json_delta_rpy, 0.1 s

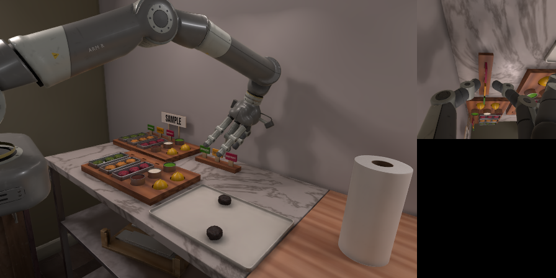R 760 26 98, -11 33 -94, -98 -19 5, 24, tips 0 -25 176, 30 125 157, 0 22 178, -30 122 159. Base. Camera 85 -621 392, 63 73 -28, 76 -65 3

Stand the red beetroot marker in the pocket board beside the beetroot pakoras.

{"arm": {"position": {"x": 0.5, "y": -0.1, "z": -10.0}, "rotation": {"roll": 0.0, "pitch": 0.0, "yaw": -0.3}}}
